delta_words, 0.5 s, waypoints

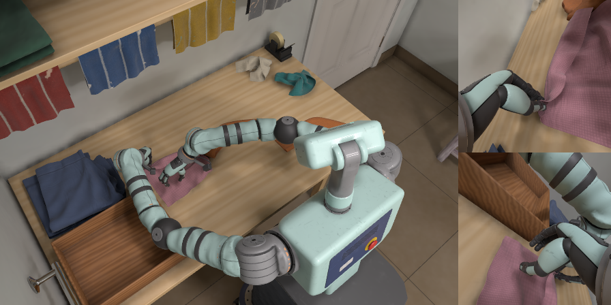R -178 1180 675, -8 100 -3, -91 -8 -41, 34, tips 13 16 104, 18 62 105, 3 63 105. L -287 1229 778, 0 100 2, -15 2 -99, 0, tips 13 -30 105, 18 -40 105, 3 -37 105. Base. Camera 2052, 1 83 56, 100 -2 0

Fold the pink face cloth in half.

R right 27 up 8 away 84 tipaway 1 cw 1 tipright 3 open 1t500500500i500500500m500500500 L right 0t504462478i497523486m502511493 B500500500
